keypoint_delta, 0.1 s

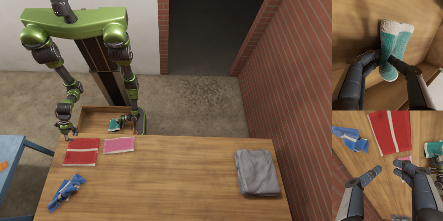R -645 1183 399, 1 98 -21, 18 21 96, 24, tips 0 -21 145, 12 20 146, -12 20 147. L -459 1609 681, -56 83 -1, -83 -56 1, 3, tips 0 5 144, 12 -16 144, -12 -15 146. Base. Camera 2293, 0 89 46, 100 0 0

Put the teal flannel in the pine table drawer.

R500500500501501505499499496t500500500i500500500m500500500 L508510500508506501501500501t500477485i500517493m500520491 B500500500
